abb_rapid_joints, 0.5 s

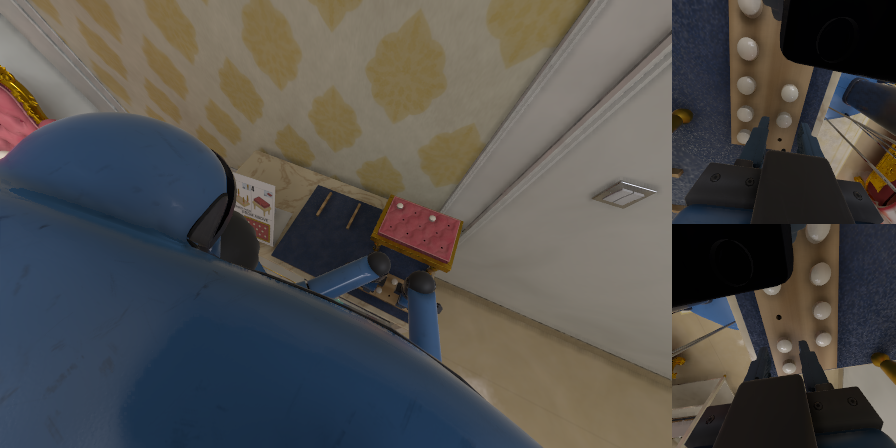R joints -28 -7 97 -1 -90 -70, 363 -86 69, 0 0 -100, 99 14 0, 42. L joints -31 -8 98 0 -89 -51, 345 44 69, 0 0 -100, -99 -14 0, 42. Torso joints 830. Base. Camera 97 14 941, 39 29 -87, 57 -82 -2
T_ROB_R: MoveAbsJ [-27.7,-7.0,97.0,-1.0,-90.0,-70.5], vmax, fine, tool0;
T_ROB_R: g_MoveTo 41.6;
T_ROB_L: MoveAbsJ [-31.5,-8.4,98.0,0.5,-88.9,-50.6], vmax, fine, tool0;
T_ROB_L: g_MoveTo 41.6;
Set_torso [830.3];
Set_base [0.0,0.0,0.0];

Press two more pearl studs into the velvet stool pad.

T_ROB_R: MoveAbsJ [-27.5,-6.4,92.3,-1.0,-85.8,-70.6], vmax, fine, tool0;
T_ROB_L: MoveAbsJ [-31.7,-7.6,93.1,0.5,-84.8,-50.4], vmax, fine, tool0;
